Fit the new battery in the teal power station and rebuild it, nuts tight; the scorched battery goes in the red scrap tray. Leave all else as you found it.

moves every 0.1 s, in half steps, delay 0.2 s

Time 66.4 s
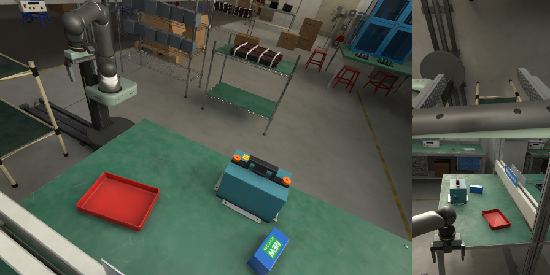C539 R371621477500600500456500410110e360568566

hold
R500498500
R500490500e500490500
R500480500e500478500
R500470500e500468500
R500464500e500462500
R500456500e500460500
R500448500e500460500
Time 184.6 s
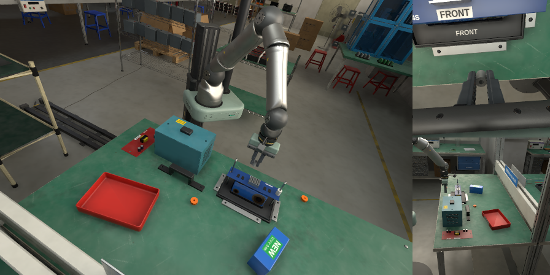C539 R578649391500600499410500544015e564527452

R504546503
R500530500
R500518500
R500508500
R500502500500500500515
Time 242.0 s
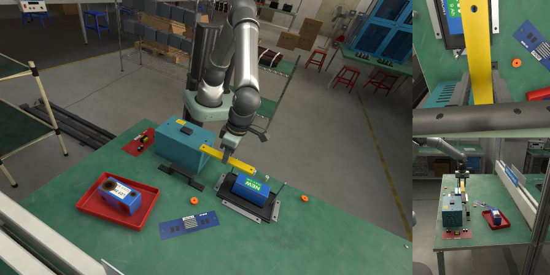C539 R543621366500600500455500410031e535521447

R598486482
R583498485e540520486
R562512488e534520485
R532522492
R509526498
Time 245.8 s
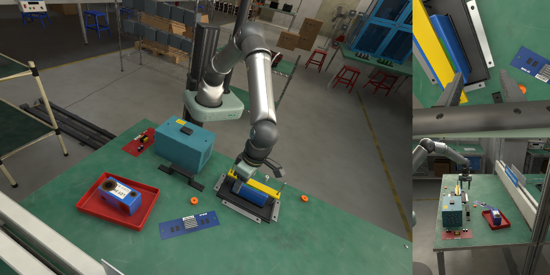C539 R550637350500600500434500425055e542537430

R411522448500536500500
R411522447498536500500
R417526450498532500500
R425530458500528500500
R451530471500520500500
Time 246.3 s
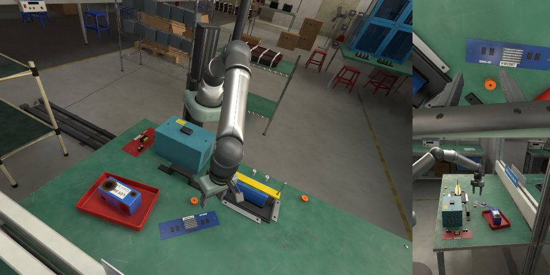C539 R522644334500600500411501455055e529555417

R475526484500510502500
R491514494
hold
R500500500498500500500
hold
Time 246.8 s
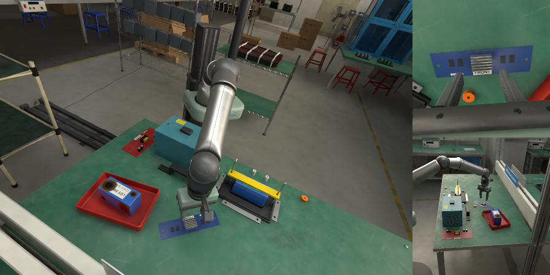C539 R513650328500600500406500467055e525563413

hold
R500518500
R500536500
R500550500
R502554500500502500500
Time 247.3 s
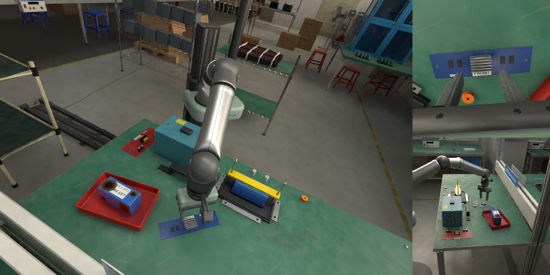C539 R513653328500600500406500467055e525564412

R502544500
R500528500
R500512500
hold
hold
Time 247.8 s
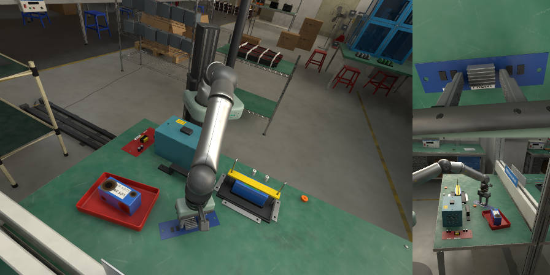C539 R513663328500600500405500468055e525569410

R500500500500500500460
R500500500500500500460
R500500500500500500460
R500500500500500500490
R500490500500500500490
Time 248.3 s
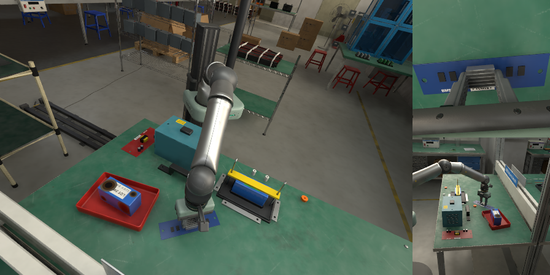C539 R513664328500600500405500468039e525569410

R500474500500500500490
R500466500
R500468500
R500476500
R500488502
hold
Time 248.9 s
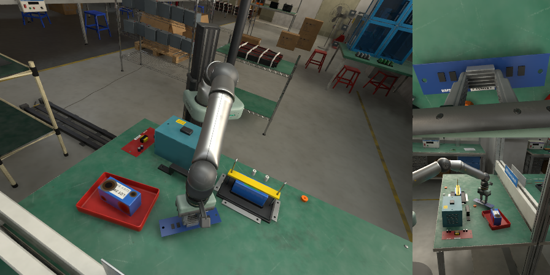C539 R513657328500600500405500468039e525565412

hold
R513490507500504500500
R529478516500512500500e528470512
R549460529500520500500
R565448538502526500500
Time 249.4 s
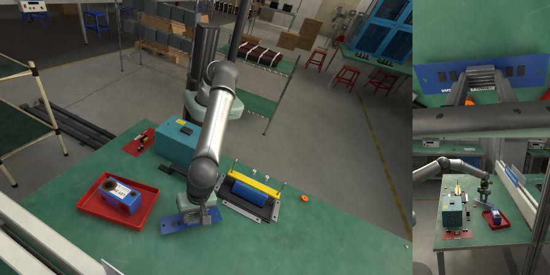C539 R515655329500600500405500470039e528562413

R571440542502528500500
R573442542500528500500
R573444542500530500500
R573442544500530500500
R574442544502528500500
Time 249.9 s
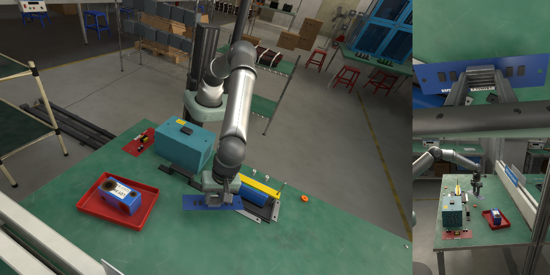C539 R531642339500600500400500493039e539547422

R573442544502528500500
R573444542500530500500
R573444542500530498500
R573448542500528498500
R569460541500528500500
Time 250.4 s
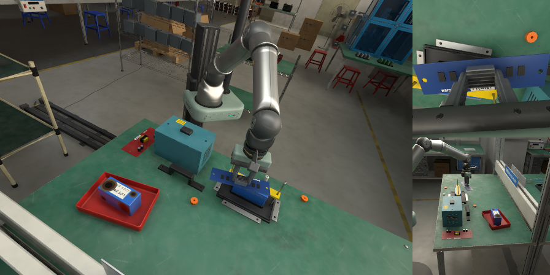C539 R553624353500600499403500525039e552532439

R555486532500522500500
R536512522502514500500
R518524510502508500500
R507526504
R500524500
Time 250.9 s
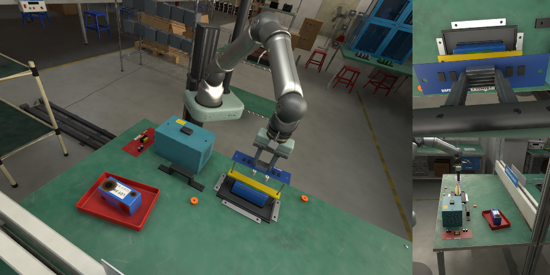C539 R567619361500600500410500543039e557528445

R498518500
R500508500
hold
hold
R500516500
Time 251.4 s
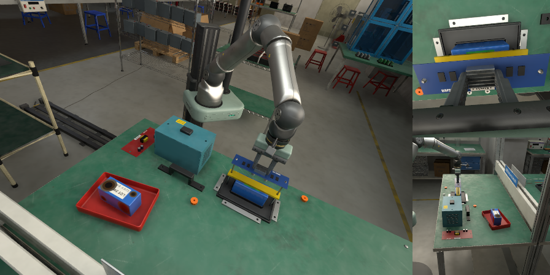C539 R568624362500600500410500544039e558530444

R500534500
R500550498
R500556500e514520482
R500554500e513518484
R500546500498500500500e509516488
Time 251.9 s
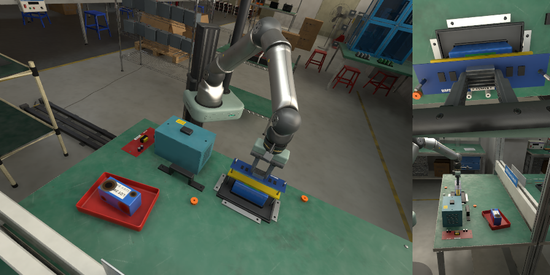C539 R568631362500600500410500544039e559532442

R498530500
R500516500
R500508500
R500502500500500500516
hold
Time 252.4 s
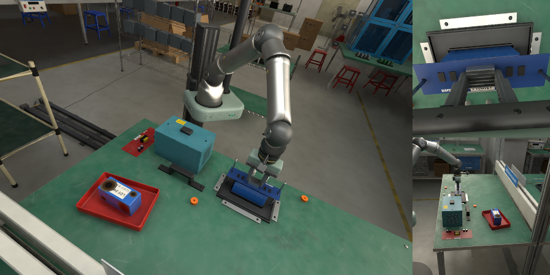C539 R568642362500600500410500544039e561536439

R500502500
hold
hold
hold
R500484500
R500466500
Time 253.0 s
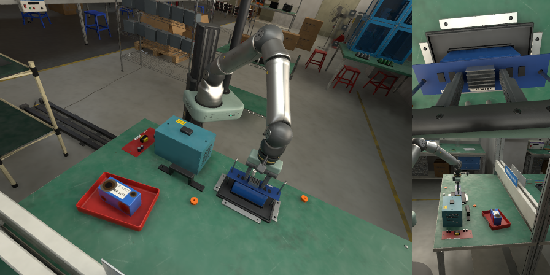C539 R568642362500600499410500544055e561536439

R502454502
R505454505
R521474519
R540502535502500500475
R555524548
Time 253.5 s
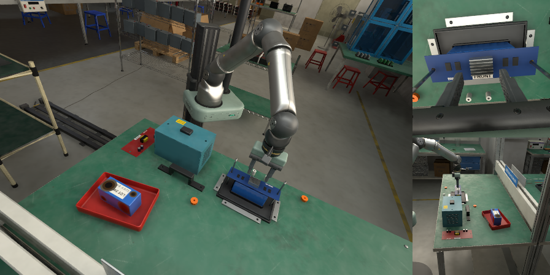C539 R570632364500600499410500544055e561531444

R562536556500500500500
R563542558
R564544556
R557544551
R546544544
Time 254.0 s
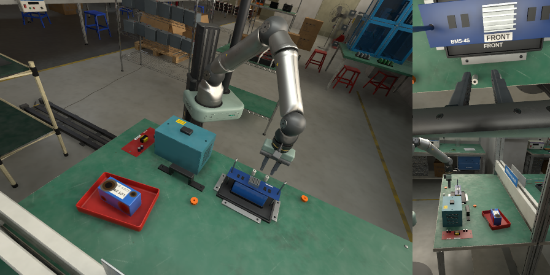C539 R587642379500600500410500544030e568530450

R529538529
R514526511
R504514503
hold
R500500500
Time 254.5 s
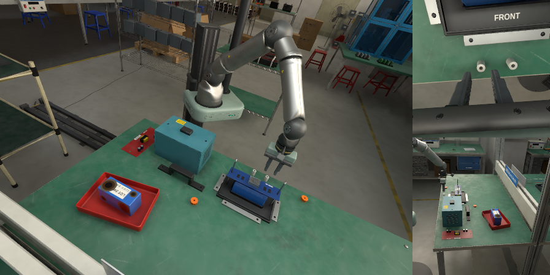C539 R594650386500600500410500544030e573533451

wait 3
R500516500
R500532500
R500546500
R500548500
R500540500
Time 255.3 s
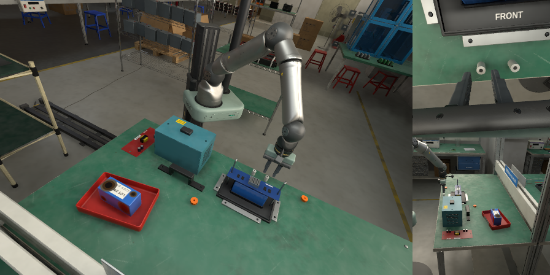C539 R594655386500600500410500544030e575536448

R500524500
R502510500
hold
R500500500
R500500500500500500470
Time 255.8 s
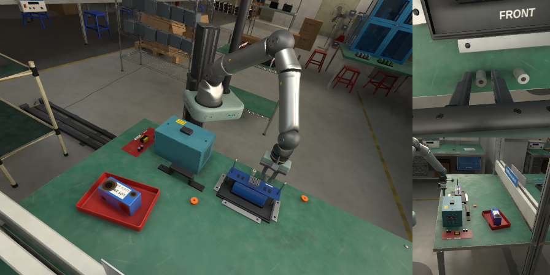C539 R594663386500600500410500544030e576539446

hold
R500500500
hold
R500498500
R500484500
R500468500
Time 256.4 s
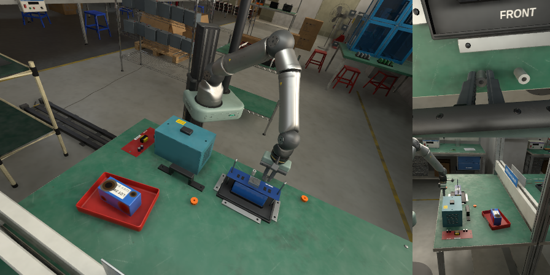C539 R594663386500600500410500544015e576539446

R500466500
R500472500
R500484500
hold
R500500500
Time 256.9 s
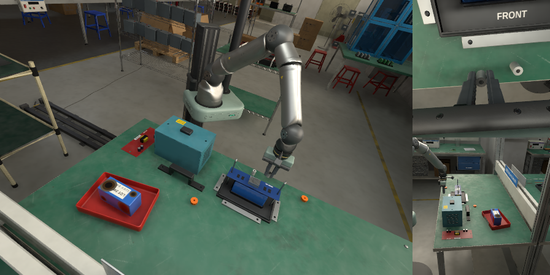C539 R594655386500600500410500544015e574535449

hold
R498496500
R499482496
R499462487
R496438469
R492420449
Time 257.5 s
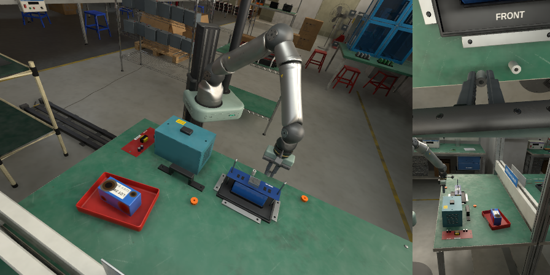C539 R594652385500600500410500544015e573534450

R489418436
R488422430
R489424428
R489426428
R488430430
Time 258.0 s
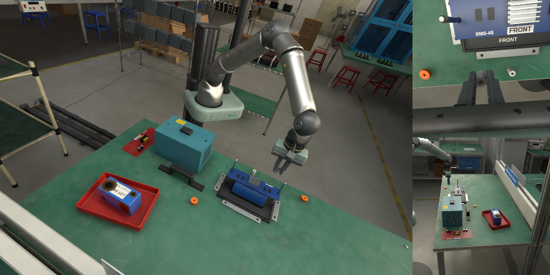C539 R592631369500600500410500544015e568533446

R489436436
R491454453
R496474471
R501488486
hold
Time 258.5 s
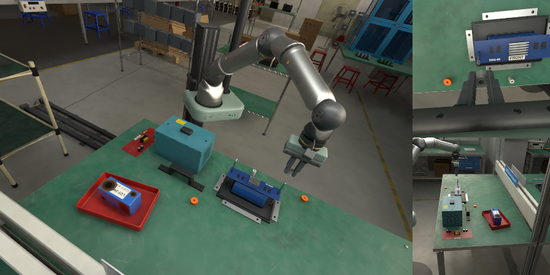C539 R589614353500600500410500544015e565539438

hold
R500518500
R500534500
R500536500
R500530500
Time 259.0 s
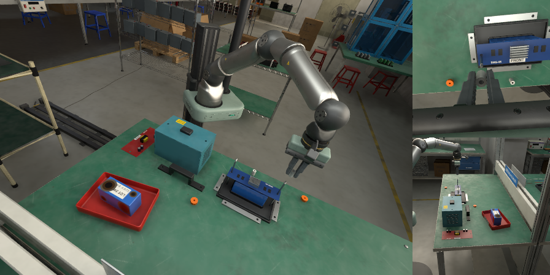C539 R589616352500600500410500544015e566540437

R500524500
R500518500e508504502
Re507502504
R500502500
hold
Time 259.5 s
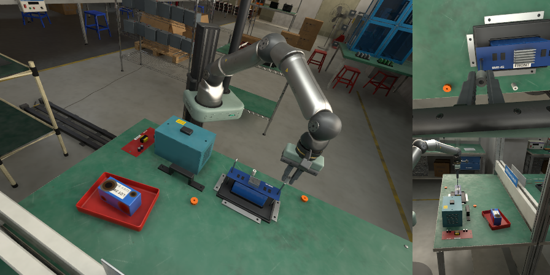C539 R589623352500600500410500544015e567542437

hold
R500516500
R500534500
R500550500
R500556500
